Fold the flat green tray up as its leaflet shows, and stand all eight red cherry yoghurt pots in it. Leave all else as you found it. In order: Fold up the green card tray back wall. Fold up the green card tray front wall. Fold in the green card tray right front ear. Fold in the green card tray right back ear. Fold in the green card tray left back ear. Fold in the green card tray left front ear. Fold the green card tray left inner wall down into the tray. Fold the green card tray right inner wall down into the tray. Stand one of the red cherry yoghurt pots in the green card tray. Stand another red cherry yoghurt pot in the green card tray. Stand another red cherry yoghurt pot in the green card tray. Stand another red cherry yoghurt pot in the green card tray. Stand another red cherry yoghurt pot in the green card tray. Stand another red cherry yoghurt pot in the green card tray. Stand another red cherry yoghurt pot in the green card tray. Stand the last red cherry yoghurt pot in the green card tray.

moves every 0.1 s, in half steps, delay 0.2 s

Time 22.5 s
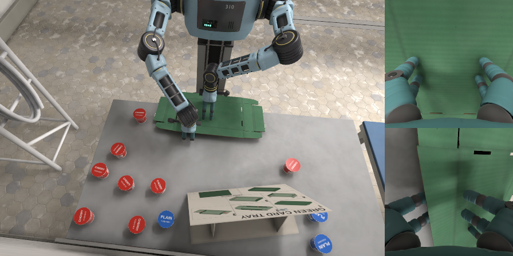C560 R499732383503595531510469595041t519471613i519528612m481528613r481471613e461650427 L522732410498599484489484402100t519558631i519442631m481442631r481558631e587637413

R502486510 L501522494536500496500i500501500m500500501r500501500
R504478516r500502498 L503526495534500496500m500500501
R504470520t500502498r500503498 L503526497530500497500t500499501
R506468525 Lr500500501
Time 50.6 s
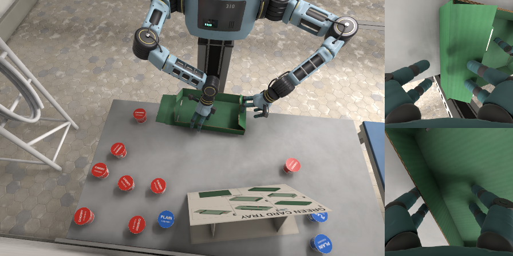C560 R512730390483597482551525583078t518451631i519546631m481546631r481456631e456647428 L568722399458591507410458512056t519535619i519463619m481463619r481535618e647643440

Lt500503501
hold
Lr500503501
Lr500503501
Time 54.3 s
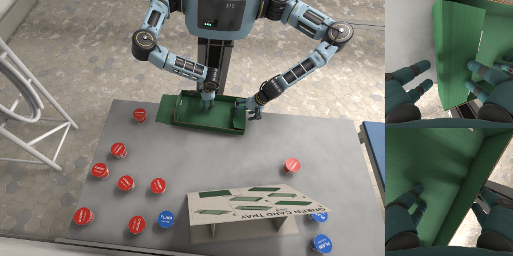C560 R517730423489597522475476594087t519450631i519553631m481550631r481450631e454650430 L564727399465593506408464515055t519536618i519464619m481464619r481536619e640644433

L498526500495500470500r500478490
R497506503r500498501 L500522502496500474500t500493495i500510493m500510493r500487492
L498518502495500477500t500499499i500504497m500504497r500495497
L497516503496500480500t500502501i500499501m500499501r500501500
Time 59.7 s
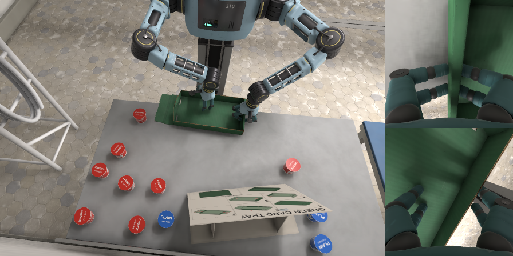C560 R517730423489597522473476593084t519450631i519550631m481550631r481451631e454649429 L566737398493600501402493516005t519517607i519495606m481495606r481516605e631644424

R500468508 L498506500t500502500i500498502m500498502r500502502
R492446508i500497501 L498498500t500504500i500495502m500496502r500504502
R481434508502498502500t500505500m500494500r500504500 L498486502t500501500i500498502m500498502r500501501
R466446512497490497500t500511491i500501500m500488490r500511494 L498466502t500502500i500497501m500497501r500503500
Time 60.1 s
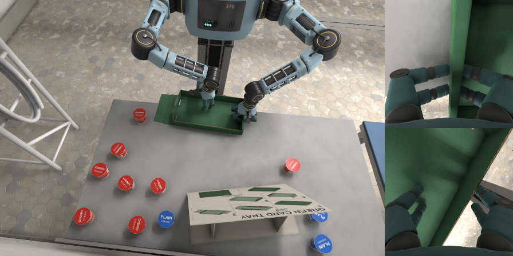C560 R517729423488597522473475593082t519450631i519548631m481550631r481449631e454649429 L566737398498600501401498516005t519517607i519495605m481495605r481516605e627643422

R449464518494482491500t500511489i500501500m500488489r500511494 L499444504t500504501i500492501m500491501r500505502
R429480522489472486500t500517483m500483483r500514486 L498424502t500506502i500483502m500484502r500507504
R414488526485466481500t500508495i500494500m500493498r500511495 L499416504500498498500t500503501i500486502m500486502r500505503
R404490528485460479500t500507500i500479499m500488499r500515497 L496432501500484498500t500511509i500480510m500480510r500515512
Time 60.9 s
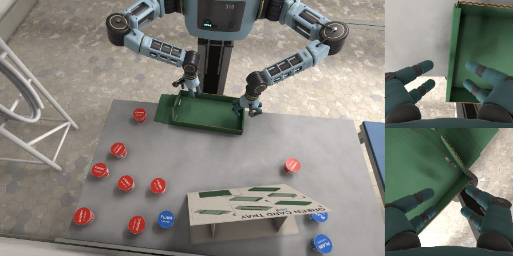C560 R497718428498599510447490584048t519471616i519535628m481528618r481470620e431641441 L565723398500600500400500507057t519537622i519464623m481463623r481538624e630637424

R398492531483458479500i500498494m500499498 L495496503500448500500t500503501
R400490531483458479500t500505498i500495500m500493498r500507498 L493496504500448500500
R400492529481458480500t500500499i500498498m500500499r500501499 L493496504500448500500
R406498528481458478500t500499500m500501500 L495496503500448498500i500499500
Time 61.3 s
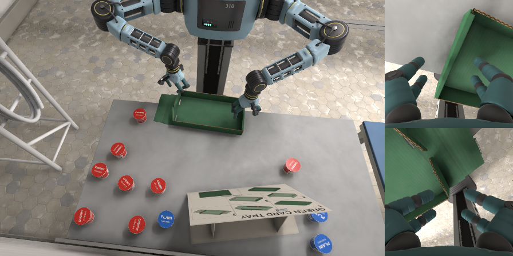C560 R483717432508600503431504572043t518472613i519531615m481528613r481471614e413641463 L564722398500600500401500483082t519550631i519451631m481451631r481550631e630636424

R414508526483456477500i500501498 L495496503500446498500
R434534523483456477500 L495496503500446500500
R457560518483456479500 L494496501500446500500e495494497
R481588515481456478500 L494496501500448500500
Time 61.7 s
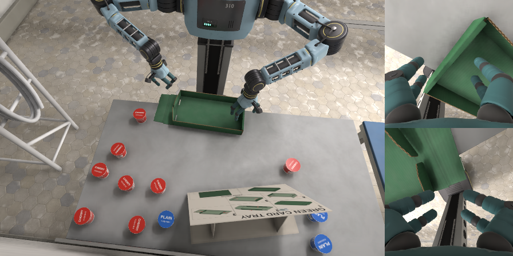C560 R469717436520598496418519554040t518472612i519528613m481528613r481472613e406643491 L563721398500600500410500456083t519550631i519450631m481450631r481550631e629636423

R496602511481458480500 L494496501500448500500
R502600510483462481500 L495494503500448500500
R504586507484468485500 L495494503500448500500
R503558505489478488500 L495494503500448500500
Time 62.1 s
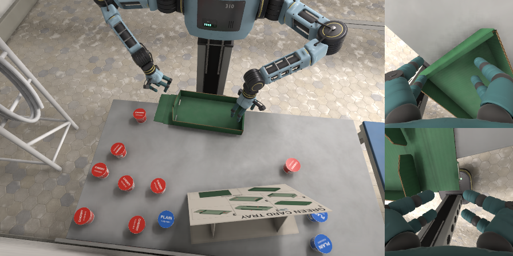C560 R464730438535593493411536528040t518472612i519528612m481528613r481472613e406645499 L562720398500600500429500430084t519550631i519450631m481450631r481550631e628636423

L495496503500448500500
L495496503500448500500
L497496503500448500500
L497496503500448500500
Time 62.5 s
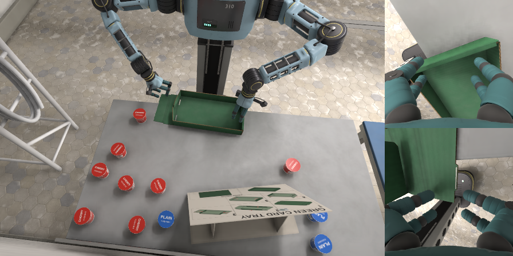C560 R464739439542591493411542515040t518472612i519528612m481528613r481472613e406646495 L561720399500600500451500413084t519550631i519450631m481450631r481550631e628636423

L497496503500450500500
R502500502 L497504503500462500500e488498494
L498512502
L500520502
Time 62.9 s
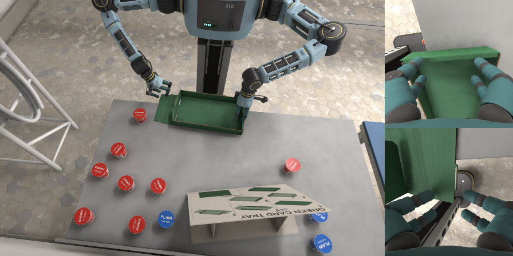C560 R464740439542590493411543515040t518472612i519528612m481528613r481472613e406646495 L560719399500600500477500403084t519550631i519450631m481450631r481550631e627636422

L500522502
L500522502
L502524502
L502524502
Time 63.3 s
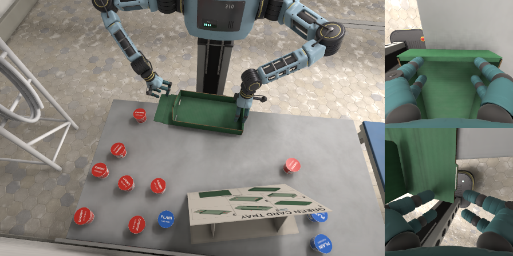C560 R464740439542590493411543515040t518472612i519528612m481528613r481472613e406647495 L559721399500600500483500401084t519550631i519450631m481450631r481550631e626636422

hold
hold
hold
Li500499501
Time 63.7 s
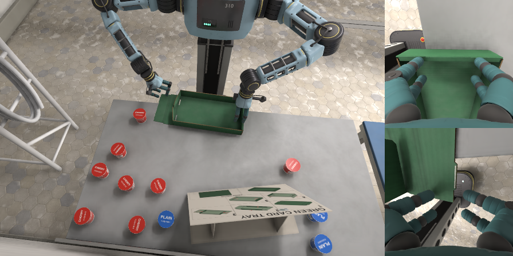C560 R464740439542590493411543515040t518472612i519528612m481528613r481472613e406647495 L559722399501600499483499401084t519550631i519450630m481450631r481550631e626637421

hold
R505498495 Li500499502
Lt500500501
R505500495
hold
Lt500500501
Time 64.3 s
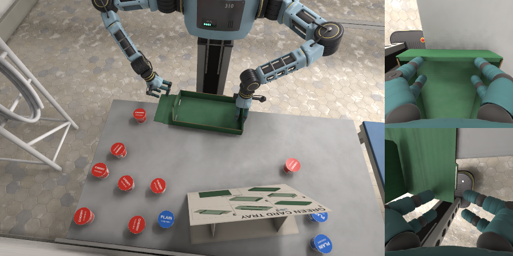C560 R464740439542590493411543515040t518472612i519528612m481528613r481472613e406647494 L559721399501600499483500401084t519550631i519450631m481450631r481550631e625637421

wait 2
L493500504
L477484507
L443488513
L412500518m500502500r500498500
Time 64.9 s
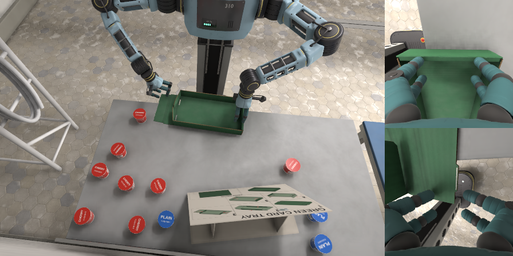C560 R465740438542590493411543515040t518472612i519528612m481528613r481472613e406647494 L559721399502600499483500401084t519550631i519450631m481450631r481550631e625637421

L389518525t500496500i500506500m500508501r500492501
R501498504 L383534527t500500499i500501499m500499500r500501500
R515500501 L394548522t500498500i500503500m500505501r500495501
R528500498 L414558518t500502499i500498499m500496499r500504499
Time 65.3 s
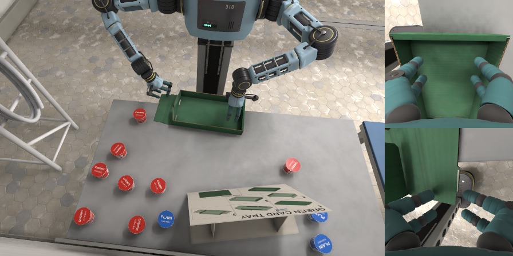C560 R465740438542591493411542515040t518472612i519528612m481528613r481472613e406647494 L548721401500600500483500401083t519549632i519450632m481452631r481548631e617637417

R538500495 L443562513e434534488
R540494495 L471560509
R534470496 L489544505t500501500m500498500r500502500
R526446496
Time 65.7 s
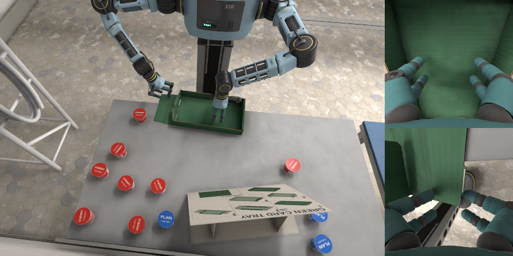C560 R467740438542591493411542515040t518472612i519528612m481528613r481472613e406647492 L533729403500600500483501401082t519549631i519451631m481452631r481548631e602643413

R523426491
R529420483
R543422474
R560426468
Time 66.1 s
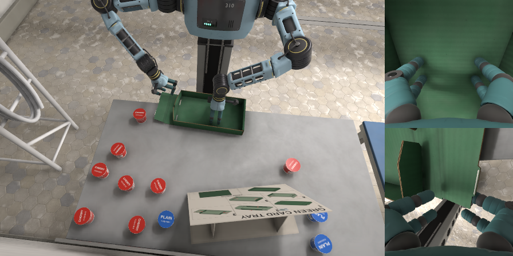C560 R472733437542591493411543515041t518472612i519529613m481528613r481472613e406646491 L532733404500600500483500401083t519550631i519450631m481450631r481550631e600645413

R578434464
R592442463
R603456464i500498499
R595470468e526492396 Li500499501
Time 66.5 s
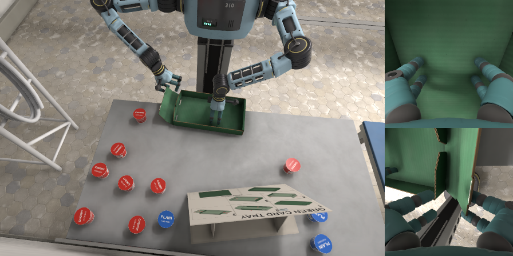C560 R479722433542591493411542515041t518472612i519529613m481528613r481472613e406645487 L532733404500600500483500401083t519550631i519450631m481450631r481550631e600645413

R533482482e510492461 Lt499500501
R456490498i500498499 Lm500499501
R394498514499500494500
R366506522497500488500i500499499
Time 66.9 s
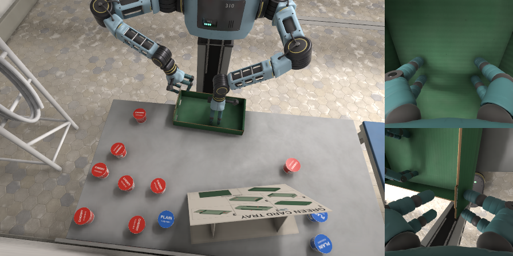C560 R493716428541591493411542515041t518472612i519529613m481529613r481472613e410644472 L532733404500600500483500401083t519550631i519450631m481450631r481550631e600645413

R358518526498500482500i500499499
R360530526497500478500
R374550524497500478500i500501500 Lt500501500m500500499
R398568519496500480500 Li500499500
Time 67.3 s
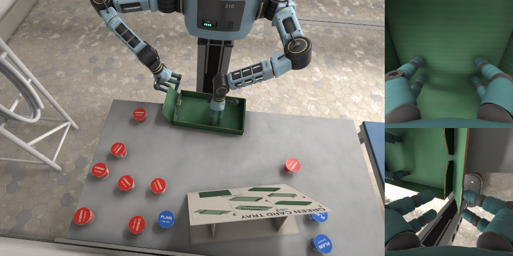C560 R478716429545589492412545515040t518472612i519528612m481529613r481472613e406644491 L532733404500600500484500401083t519550632i519450632m481450631r481550631e600645413

R437578512497500486500i500501501
R477576505t500496503i500504504m500503503r500496503
R514550499 Lt499501500i500499500
R536516494t500493506i500508506m500507506r500492506
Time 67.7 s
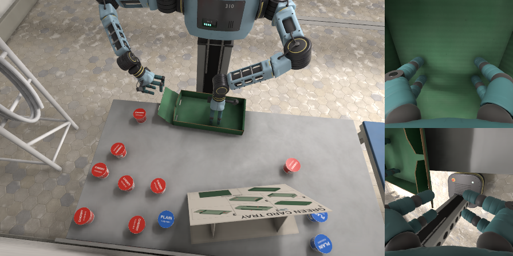C560 R460724433555583491418556514040t518472612i519528612m481529613r481472613e406645502 L532733404500600500483500401083t519550631i519450631m481450631r481550631e600645413

R543484490502500508500t500494504m500506504
R544460484501500514500t500495503 Li500499500
R546450467502500520500t500497502
R547448446503500522500 Lr500499500
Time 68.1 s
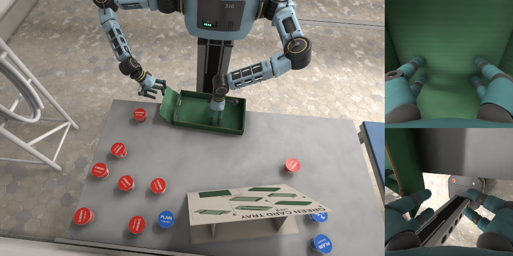C560 R461731432557582491419558514051t518466617i519534617m481533617r481466617e406646498 L532733404500600499483499401084t518550631i519450631m481450631r481550631e600645413

R553452428503500522500e504488401 Lm500500501
R557460417502500520500t501499500 Li500499500
R565474417501502514500
R570490427 Lt500501499
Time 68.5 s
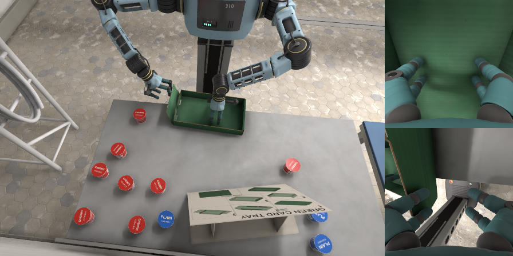C560 R469723426548588492414548514058t518463620i519537619m481536619r481463619e406645490 L532733404500600499483499401084t518550631i519450631m481450631r481550631e600645413

R568508448t500500499
R560520468500500502500
R547528483t500498500 Lt500501500
R535530492t500497501
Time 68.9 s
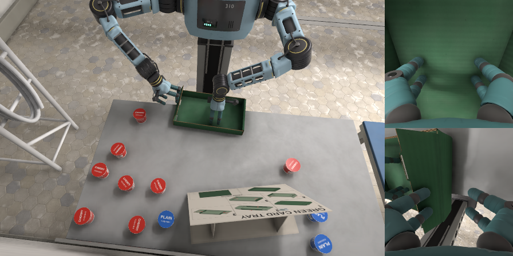C560 R478721414542590493411543515056t519464619i519537619m481536619r481464619e409643472 L532733404500600500483500401084t518550631i519450631m481450631r481550631e600645413

R524530497502500508500r500497500 Li500501500
R516528498502500516500t499500500i500499500m500499500r500499500 Lr500499501
R510528500503500524500t500501499i500499499m500499499r500500499 Lt500500501
R508528500504500528500t500503498i500497498m500498498r500502498
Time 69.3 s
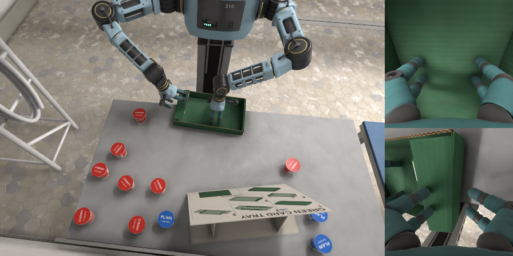C560 R484725412541591493410542515057t519463619i519537619m481536619r481465619e412644465 L532733404500600500483500401085t518551630i519450631m481450631r481550631e600645413

R506528499505500532500t500506499i500491498m500492498r500508498
R506528499505500532500t500511497i500483495m500483495r500517495
R506526499505500532500t500517493i500476489m500475489r500525489 Lt500499500
R504524499505500530500i500481491m500481491r500521491
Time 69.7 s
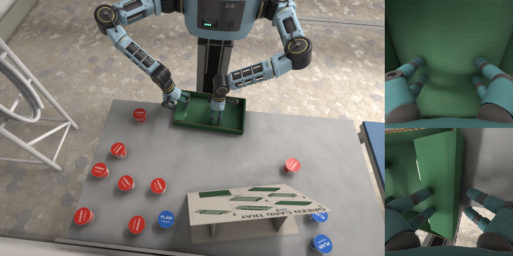C560 R486729412529596495406530516052t519466617i519534618m481534617r481466617e416644458 L532733404499600500483500401085t518551631i519450631m481450631r481550631e600645413

R500522500504500526500t500507495i500491492m500491492r500514491
R502516500503500522500t500503495i500494493r500507493e532496462 Li500500501
R502516500502498518500t500499500i500500499m500499500r500500499e529494467
R502514500502498518500t500495503i500504504m500504504r500494503e526498471 Lt500499501
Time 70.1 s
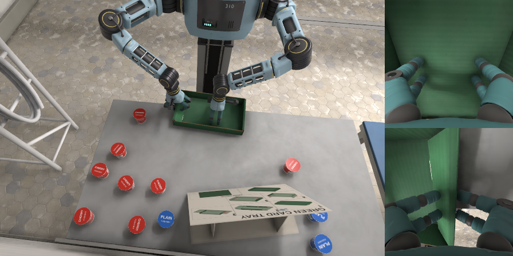C560 R485733412514599498402514517019t519481611i519517610m481517610r481482611e421644451 L532733404500600500483499401085t518551631i519450631m481450631r481550631e600645413

R500514500502498518500t500492504i500506504m500506504r500492504e525500474
R498514500504500518500t500495502i500504503r500494503e527502473
R497512503504500516500t500496501i500504501m500504501r500496502 Lt500498500r500498500
R497508503504500516500t500500499i500492495m500492495r500509495
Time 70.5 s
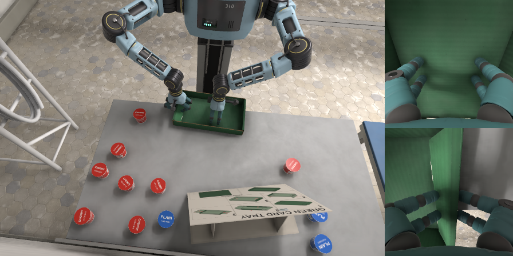C560 R485734411504600499401504517026t519478612i519520611m481519611r481479611e425643446 L531733404500600500483500401085t518551631i519450631m481450631r481550631e600645413

R497508503503500514500
R497506503503500514500 Li500501500
R497504503502500508500t500501499i500495497m500495497r500507496
R497502503500500502500t500501499i500496497m500495497r500507496
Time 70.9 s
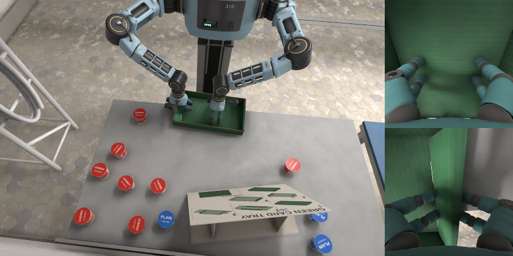C560 R485736412496600501402495517026t519475612i519517609m481517609r481478610e429643443 L531733404500600500483500401085t518550631i519449631m481450631r481550631e600645413

R495502503t500502499i500495497r500507496
R495500503499500496500m500495497r500508496
R495498503497498488500t500502499i500495497m500495497r500508495 Lt501498501m500501500
R495496503495498477500m500495497r500509495
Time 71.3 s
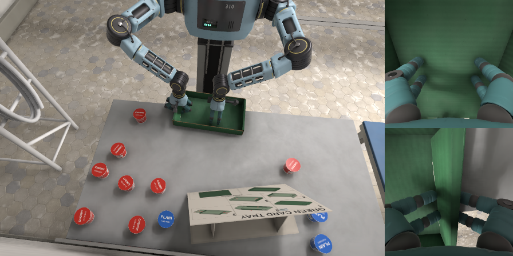C560 R484737412493600502402492517023t519476611i519515608m481515608r481480609e430643442 L531733404500600500483500401085t518550631i519449631m481449631r481550631e600645413

R495496503494498466500t500502499i500495497m500495497r500510494 Lr500499501
R495494503493500461500t500502499i500495497m500495497r500511493
R496494501493500459500t500503499r500512492 Li500502501m500501500
R498492500493500461500i500495497m500495497r500513492 L505512503t500498500
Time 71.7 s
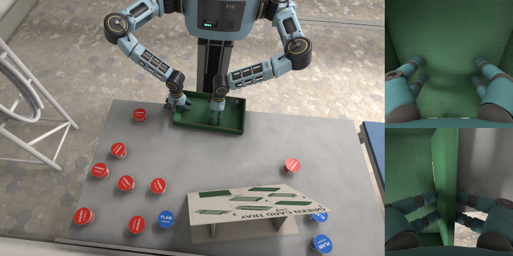C560 R484736412502600500401502517019t519478610i519513607m481512607r481479610e425644446 L531733404500600499483499401085t519550631i519449631m481450631r481550631e600645413

R498494500493498471500t500503499
Ri500495496m500494496r500513491 Li500503500r500499500
Ri500494496 Li500504500
Rt500503498m500494495r500514489
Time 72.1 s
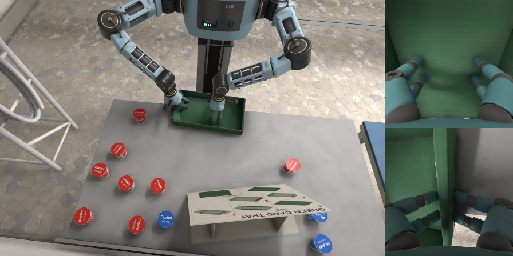C560 R484736412522597497404522517016t519479610i519511606m481511607r481480610e419646454 L531733404500600499483499401085t519550631i519448631m481450631r481550631e600645413

Ri500494496m500494495r500515489
R500494500500500498500t500504497i500494495m500493495r500516488 Li500504501
R500496500500500500500i500493495 Li500505501
R500498500503500514500m500492494r500517487
R502500500505498530500t500504498i500492494
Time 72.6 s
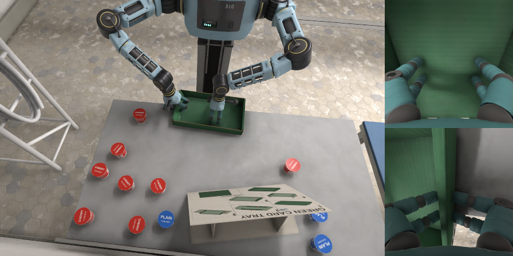C560 R484736412525597496405525517015t519480609i519511606m481511606r481481610e418646456 L531733404499600499483499401085t519550631i519449631m481450631r481550631e600645413

R500502500507498539500t500505498r500517486
R500502500506498544500t500505498i500491493m500491493r500518486e553484437 Lm500501501
R500502500505498542500i500490492m500490492 Li500506501
R498502500506500536500i500488490m500488490
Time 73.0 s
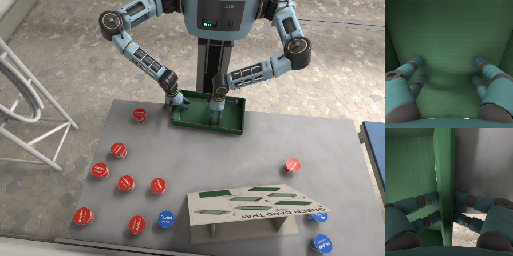C560 R484736412514599498403515517014t519481608i519511606m481511607r481482609e421645451 L531733404499600499483499401085t519550631i519449631m481450631r481550631e600645413

R498502500503498514500i500487488m500487488r500517487
R496500501498498490500m500486487r500517488 Lr500498500
R496500501495498470500i500486487
R496498501494498463500 Lt499497501
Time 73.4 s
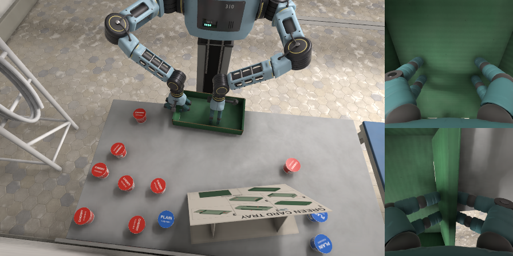C560 R483736412497600501402497517014t519482607i519512608m481512608r481483607e427643444 L531733404499600500483500401085t519550631i519450631m481450631r481550631e600645413

R498496500493500459500 Li500506501
R500494500492498463500i500489489m500489489
R500494500494498473500i500490490m500489490 Lt500497501
Ri500490491m500490491 Lr500501500
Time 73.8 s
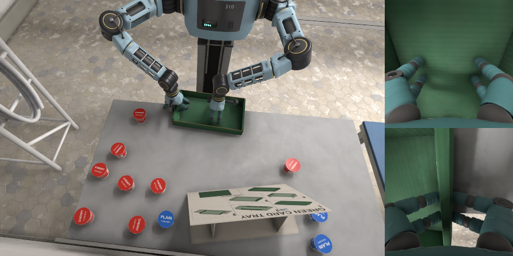C560 R483736412516599498403516517012t519482608i519510606m481510606r481483607e421645451 L531733404499600500484500401084t518550631i519450631m481450631r481550631e600645413

R500494500498498492500
Ri500491492r500518486 Li500505501m500501500
hold
hold
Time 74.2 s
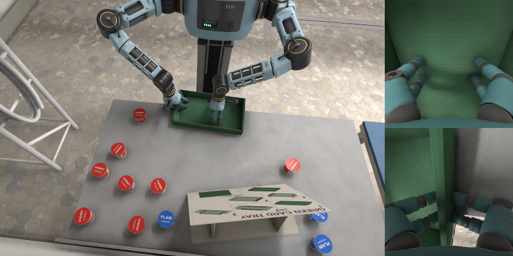C560 R484736412525597496405525517012t519481608i519509605m481509605r481482608e418646456 L531733404500600500484499401084t518550631i519450631m481450631r481550631e600645413

Rt500504498
Rm500491492
hold
hold
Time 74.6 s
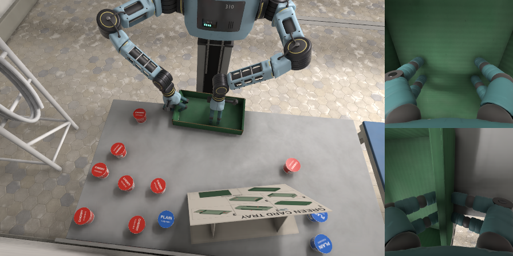C560 R484736412525597496405525517011t519482608i519509605m481509605r481483608e418646456 L531733404500600499484499401084t518550631i519450631m481450631r481550631e600645413

R504496499503500514500 Lt501497500
R506500499504500528500
R506500499507498539500
R504502499506498544500e557484434
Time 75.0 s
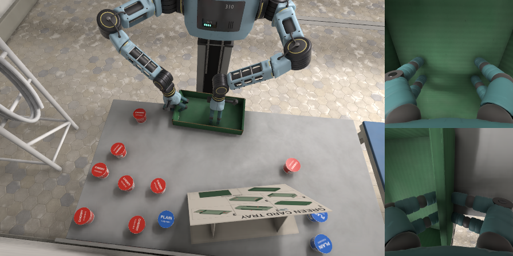C560 R484736412522597497404522517011t519482608i519509605m481509605r481483608e418646455 L531733404500600500484500401084t518550631i519450631m481450631r481550631e600645413

R502500500506498544500m500490491r500516487 Li500504501
R502500500504498536500t500502501i500489491m500489491r500515489
R502498500501498514500t500501501m500489490r500514490
R502498502497498488500i500489489r500513491 Lt500496500
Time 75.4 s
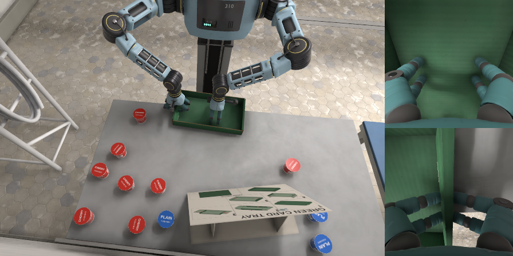C560 R483737412503600500402503518011t519484607i519510606m481510606r481485606e425644447 L531733404500600500483500401084t519550631i519450631m481450631r481550631e600645413

R502496502495498470500m500488489r500512492
R502494502493498461500r500512493 Lt500496501r500500501
R504492499493498459500i500490490m500489490 Lt500497501
R504492499493498461500i500491492m500490491r500513492
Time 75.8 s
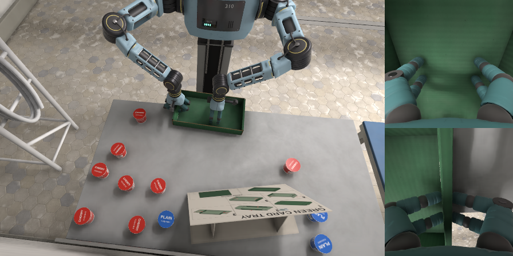C560 R483737412505600499402505518009t519484608i519509605m481509605r481486605e425643447 L531733404500600500483500401083t519549631i519450631m481450631r481550631e600645413

R504492499494498473500r500513490
Lt500498501
Rt500502499r500514489
Rm500491492
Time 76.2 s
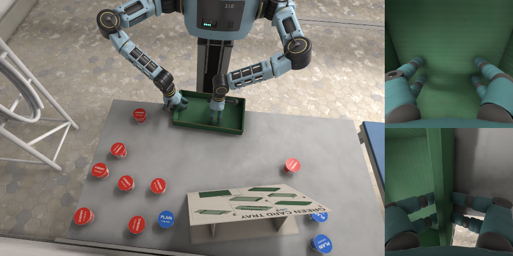C560 R483736412523597496404523517009t519483608i519508605m481508605r481485607e418646455 L531733404500600499483499401083t519549631i519450631m481450631r481550631e600645413

Lt499498500r500499500
hold
R502496502500500502500
R504498501503498514500 Lt500499500
R504502501505498530500 Lm500500501r500499500
